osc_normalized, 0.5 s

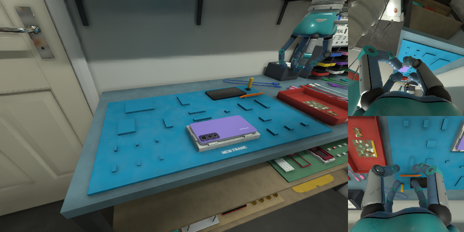R 357 -551 155, -1 1 -100, 82 57 0, 39, tips 0 -26 123, 26 0 123, 0 26 123, -27 0 123. L 356 123 159, -7 -41 -91, 63 69 -36, 6, tips 0 0 123, 19 0 91, 0 -19 91, -19 0 91. Base. Head -27 35. Camera 155 -40 261, 73 -37 -57, -45 -89 0

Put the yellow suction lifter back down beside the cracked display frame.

done
